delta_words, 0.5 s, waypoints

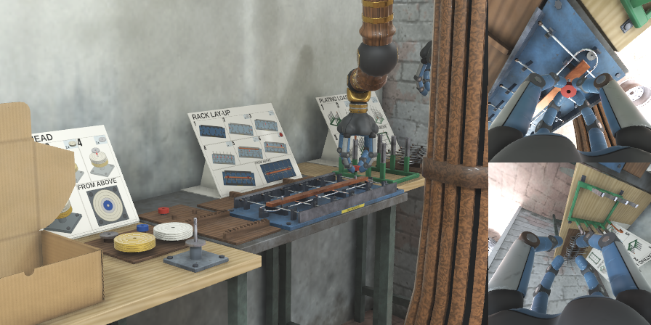R 642 225 2465, -6 95 32, -29 -32 90, 44, tips 0 -32 179, 31 0 178, 0 31 178, -31 0 178. L 367 463 2332, -1 100 0, 69 1 72, 24, tips 0 20 177, 22 0 177, 0 -24 178, -21 0 177. Base. Camera 1353, 0 19 98, 100 0 0

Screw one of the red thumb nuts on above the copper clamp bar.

R left 1 near 1 close 1t500499499i500500500m500500500r500500500 L down 7 near 1 tipaway 0 close 14t500478486i470503481m501534478r530497480 B500500500
